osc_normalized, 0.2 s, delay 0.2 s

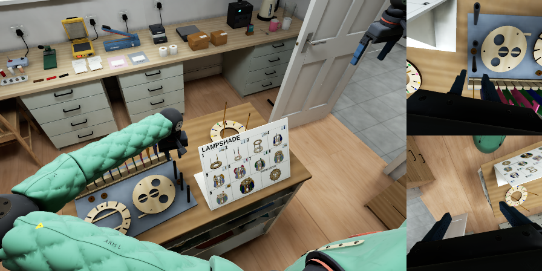R 632 -390 535, 0 0 -100, 0 100 0, 110. L 668 327 182, 0 0 -100, 0 100 0, 36. Base. Camera 107 410 970, 61 -22 -76, -31 -95 3

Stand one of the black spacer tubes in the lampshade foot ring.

[0.000, 0.000, 0.000, 0.000, 0.000, 0.000, -1.00, -0.008, 0.003, -0.095, 0.000, 0.000, 0.000, 0.42, 0.000, 0.000, 0.000]
